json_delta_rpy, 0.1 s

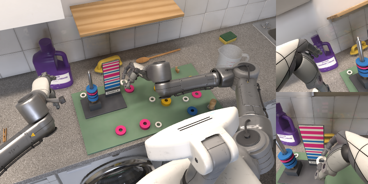R 650 -57 183, 14 56 -81, 97 -24 0, 12, tips 16 31 123, 18 71 124, 7 48 68, -11 46 61. L 652 236 246, 32 -28 -91, -94 5 -34, 104, tips 9 10 133, 25 -112 135, 6 -113 135, -11 -113 131. Camera -78 221 1054, 57 -28 -77, -41 -91 3

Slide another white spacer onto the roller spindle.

{"right": {"position": {"x": 2.5, "y": 15.4, "z": 17.2}, "rotation": {"roll": -0.1, "pitch": 0.0, "yaw": -2.4}, "grip": 0.00}, "left": {"position": {"x": 0.0, "y": 0.1, "z": 0.0}}}
